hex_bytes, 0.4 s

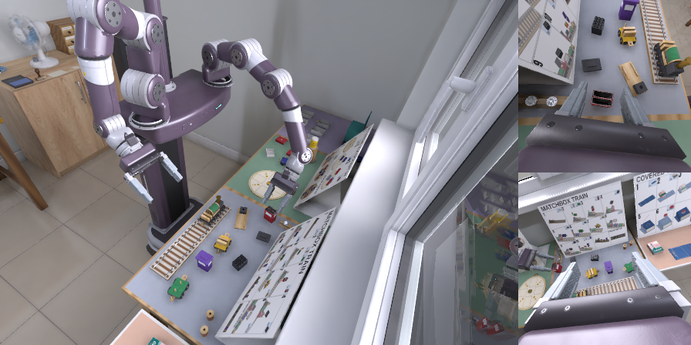R -212 577 536, 69 54 -48, -58 3 -81, 94. L 127 807 692, -43 73 -53, -78 0 62, 61. Base. Camera 891, 6 68 73, 100 -9 0

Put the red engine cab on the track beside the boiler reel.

80080080080080080000071E80F9037F580A8236DE800800800
